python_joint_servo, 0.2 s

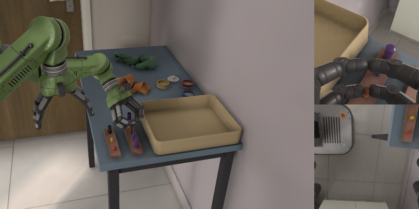R joints -19 -62 79 105 117 158 131, 300 -98 234, 7 12 -99, 100 4 7, 126, tips 18 -74 147, 18 74 147, -18 74 147, -18 -74 147. L joints -2 -8 36 60 70 -81 39, 550 13 68, 32 -69 -64, -91 -42 0, 0, tips 18 8 130, 18 -6 130, -18 -10 131, -18 10 131. Torso joints 813. Base. Camera 222 -947 789, 33 78 -53, 93 -36 5
right.servo_j([-0.330, -1.079, 1.380, 1.836, 2.050, 2.754, 2.283])
right.gripper.move(0.126)
right.move_thumb(0.018, -0.074, 0.147)
right.move_index(0.018, 0.074, 0.147)
right.move_middle(-0.018, 0.074, 0.147)
right.move_ring(-0.018, -0.074, 0.147)
left.servo_j([-0.028, -0.148, 0.628, 1.047, 1.230, -1.408, 0.678])
left.gripper.move(0.000)
left.move_thumb(0.018, 0.008, 0.130)
left.move_index(0.018, -0.006, 0.130)
left.move_middle(-0.018, -0.010, 0.131)
left.move_ring(-0.018, 0.010, 0.131)
torso.move(0.813)
base.move(0.000, 0.000, 0.000)

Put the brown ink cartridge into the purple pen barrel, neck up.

right.servo_j([-0.331, -1.080, 1.380, 1.838, 2.050, 2.754, 2.284])
left.servo_j([-0.020, -0.187, 0.697, 1.095, 1.240, -1.484, 0.759])
left.move_thumb(0.018, 0.007, 0.130)
left.move_index(0.018, -0.004, 0.128)
left.move_middle(-0.018, -0.005, 0.129)
left.move_ring(-0.018, 0.005, 0.129)
